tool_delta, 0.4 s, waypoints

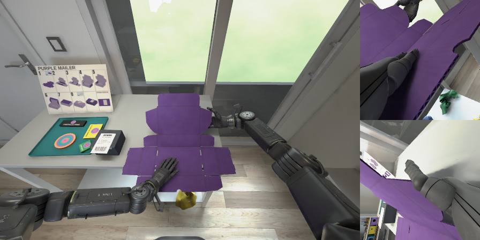R 121 491 471, -93 -6 -36, -33 55 77, 0, tips 75 64 55, 19 64 105, 4 67 105, -13 66 101, -23 69 92. L -53 660 265, 22 93 29, -44 36 -82, 28, tips 47 -87 62, 22 -123 78, 4 -132 81, -15 -125 78, -34 -105 69. Base. Head 0 45. Camera 1417, 0 71 71, 100 0 0

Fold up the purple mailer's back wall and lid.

R487462519515470484500t501500501i497504502m499502500r501500500l500501500 L500505507495501500485i501504505m500512512r499510510l500505505 B500500500 E500500
